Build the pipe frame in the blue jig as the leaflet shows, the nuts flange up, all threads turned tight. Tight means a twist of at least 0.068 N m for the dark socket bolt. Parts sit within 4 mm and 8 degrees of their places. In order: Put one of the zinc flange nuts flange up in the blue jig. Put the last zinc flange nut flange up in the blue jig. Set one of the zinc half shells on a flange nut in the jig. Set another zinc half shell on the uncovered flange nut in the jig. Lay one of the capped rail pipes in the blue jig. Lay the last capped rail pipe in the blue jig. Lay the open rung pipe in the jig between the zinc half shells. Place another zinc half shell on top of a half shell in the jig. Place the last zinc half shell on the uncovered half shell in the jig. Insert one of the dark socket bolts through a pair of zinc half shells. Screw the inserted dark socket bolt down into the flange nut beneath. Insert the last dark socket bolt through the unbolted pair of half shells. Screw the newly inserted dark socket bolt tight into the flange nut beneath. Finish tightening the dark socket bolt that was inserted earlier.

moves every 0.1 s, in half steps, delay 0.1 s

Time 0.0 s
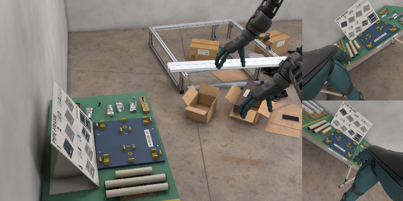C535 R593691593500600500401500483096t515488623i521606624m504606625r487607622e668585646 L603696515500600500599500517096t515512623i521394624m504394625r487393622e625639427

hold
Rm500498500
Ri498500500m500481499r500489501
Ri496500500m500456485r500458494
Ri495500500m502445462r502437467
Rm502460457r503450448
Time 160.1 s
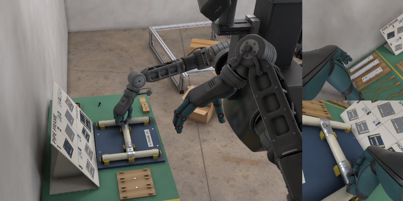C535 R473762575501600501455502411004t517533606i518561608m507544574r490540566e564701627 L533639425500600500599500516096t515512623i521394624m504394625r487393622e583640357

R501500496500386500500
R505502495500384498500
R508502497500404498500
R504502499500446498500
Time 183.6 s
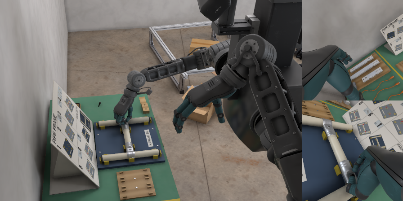C535 R473762575500600501455501411004t518533606i518561608m506543574r490540565e566701627 L533639425500600500599500516096t515512623i521394624m504394625r487393622e583640357

hold
R504502499500494500500
hold
R500502500
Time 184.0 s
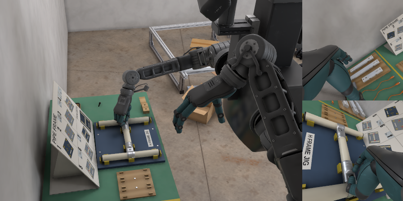C535 R473762575500600500460500408004t518533606i518561608m506543574r490540565e564701626 L533639425500600500599500516096t515512623i521394624m504394625r487393622e583640357

hold
hold
R500504500t499505500i500495500
R500508502t500505500
R500508502t500504500i501495500
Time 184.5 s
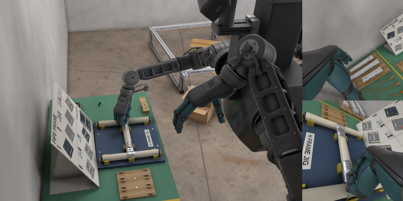C535 R473762575500600500460500409000t517535607i518557607m506543574r490540565e564701626 L533639425500600500599500516096t515512623i521394624m504394625r487393622e583640357

R500508502502508500500t500498500i500496501
R500504498500540500500t500499499i500499500e532514494
R502504500500578500500t500502498i500498499m500500498r500500499e562532485
R504504501500600500500m500500497r500501498e575546474
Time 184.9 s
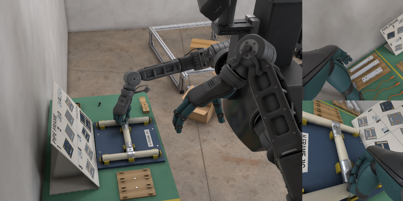C535 R473763575501600501438501422000t517535606i519555607m506543574r490540565e569704625 L533639425500600500599500516096t515512623i521394624m504394625r487393622e583640357

R502502502500606500500t501504499i501497499m500500497r500500497
R500502502500608502500t501504499i501495498m500500497r500500497e559578435
R502502502500614502500m500500497r500500497
R504502499500620502500t501505498i501494497
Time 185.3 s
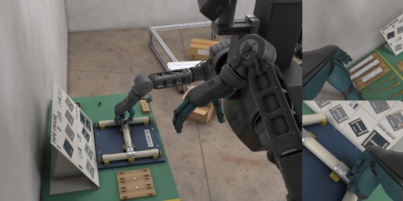C535 R474763576502600500400502495000t517536605i519556608m506544569r490541561e581719613 L533639425500600500599500516096t515512623i521394624m504394625r487393622e583640357

R504502501500626502500
R502500502500628502500t501506498i501493496m500500498r500501499
R504500499500628502500e455568364
R504500499502618502500t501507498i501492496m500501498r500501498
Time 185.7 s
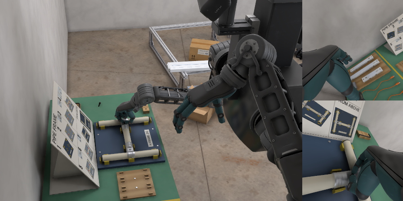C535 R474763576500600498432501573000t517536606i519555608m507544567r490542560e578736587 L533639425500600500599500516096t515512623i521394624m504394625r487393622e583640357

R504502501502576500500t502508497i502492496m500501498
R504504499502532498500t502510495i502492495r500501498
Ri501491495m500500498
Rt502511494i501490494r500500498
